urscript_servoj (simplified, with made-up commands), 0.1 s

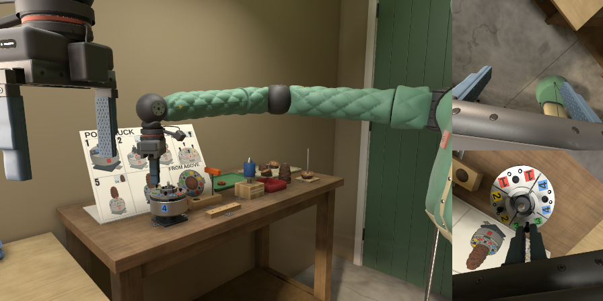R joints 95 16 -96 73 -84 87 42, 910 52 126, 0 0 -100, -26 96 0, 8. L joints -22 122 20 100 118 -80 19, 705 567 294, 0 0 -100, 0 -100 0, 110. Torso joints 628. Base. Camera 447 827 350, 30 -94 -16, -95 -30 -1
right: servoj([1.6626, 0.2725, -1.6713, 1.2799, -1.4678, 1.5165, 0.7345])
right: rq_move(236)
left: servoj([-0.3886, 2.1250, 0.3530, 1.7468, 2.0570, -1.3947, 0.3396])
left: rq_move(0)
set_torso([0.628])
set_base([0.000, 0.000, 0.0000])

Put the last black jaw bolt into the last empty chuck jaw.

right: servoj([1.6507, 0.2748, -1.6745, 1.2827, -1.4767, 1.5004, 0.7356])
right: rq_move(255)
set_base([0.000, 0.000, -0.0002])
